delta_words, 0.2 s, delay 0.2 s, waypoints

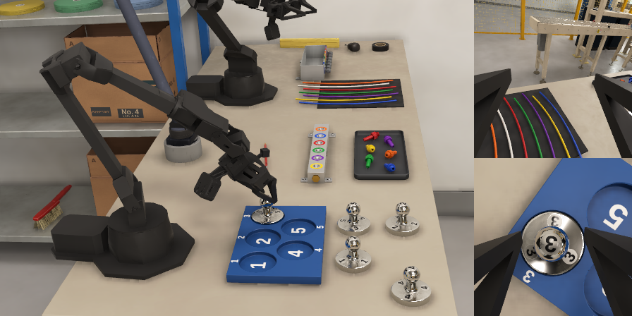R 5 705 1312, 41 88 22, 49 -1 -87, 50. L 179 519 2138, 80 14 -58, -57 -10 -82, 66. Camera 777, -3 42 91, 100 8 0

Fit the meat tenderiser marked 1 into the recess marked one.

R right 30 up 60 near 30 cw 6 L right 0 tipaway 0
